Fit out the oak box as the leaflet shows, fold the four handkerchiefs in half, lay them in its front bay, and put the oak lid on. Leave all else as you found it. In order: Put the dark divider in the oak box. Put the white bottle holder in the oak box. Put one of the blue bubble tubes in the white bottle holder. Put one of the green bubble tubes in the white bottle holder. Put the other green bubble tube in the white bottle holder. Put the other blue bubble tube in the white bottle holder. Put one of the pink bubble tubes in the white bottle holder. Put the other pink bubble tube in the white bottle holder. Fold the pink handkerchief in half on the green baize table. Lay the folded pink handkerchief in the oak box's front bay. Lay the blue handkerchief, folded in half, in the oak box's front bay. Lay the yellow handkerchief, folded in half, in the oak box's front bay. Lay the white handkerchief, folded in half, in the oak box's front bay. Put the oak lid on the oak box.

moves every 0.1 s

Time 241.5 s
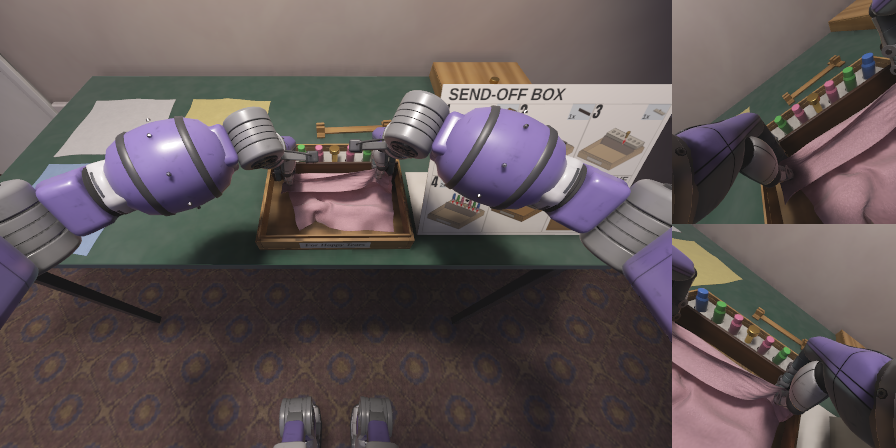C558 R523611354500600500499500600000t515537624i521549625m506548625r487547622e587565287 L474616354500600500501500400000t513461625i518447626m504448625r487453622e411564286 E500558

R500508508 L500509509
R501504504
hold
hold
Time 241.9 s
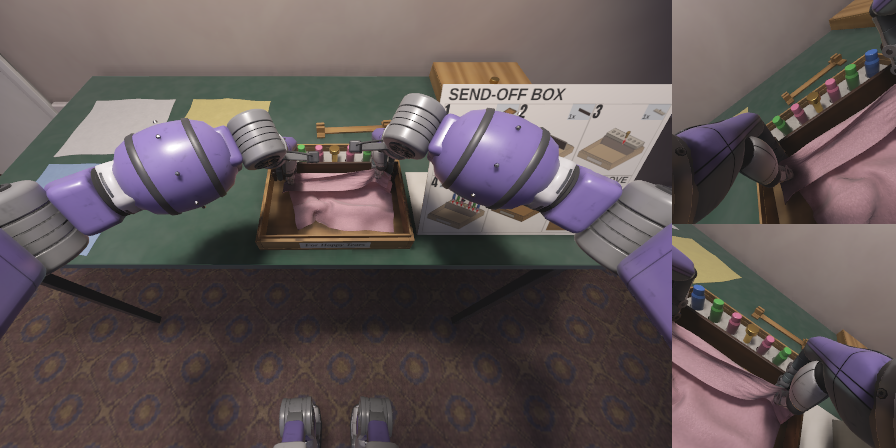C558 R523613356500600500499500600000t515537624i521549625m506548625r487547622e586566287 L474618355500600500501500400000t513461625i518447626m504448625r487453622e412565286 E500558

hold
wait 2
R500503497 L500503498
R500507493 L499505496
R500510490 L499506494
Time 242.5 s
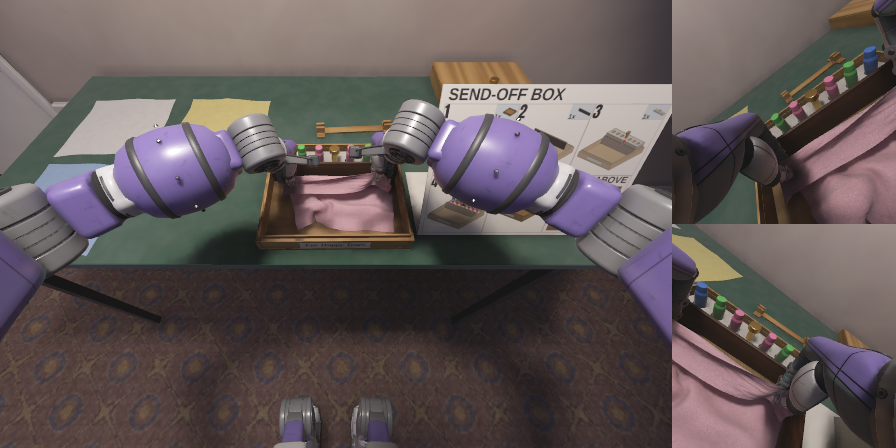C558 R523614354500600500499500600000t515537624i521549625m506548625r487547622e587567286 L473619354500600500501500400000t513461625i518447626m504448625r487453622e412565286 E500558

R500511489 L500505494
R501511490 L500506494
R501512491 L500507495
R500513492 L500507495
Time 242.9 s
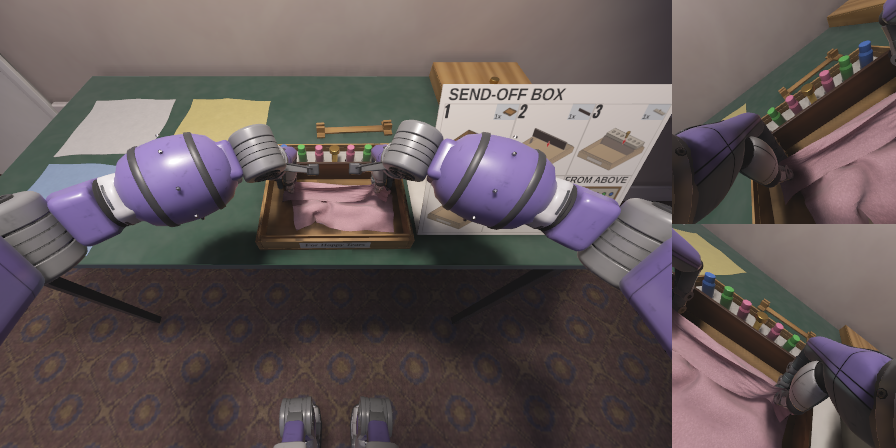C558 R524619350500600500499500600000t515537624i521549625m506548625r487547622e588569284 L474622352500600500501500400000t513461625i518447626m504448625r487453622e411567284 E500558

R500513493 L500507496
R500512495 L500507497
R500511496 L500507498
R500509498 L500507498
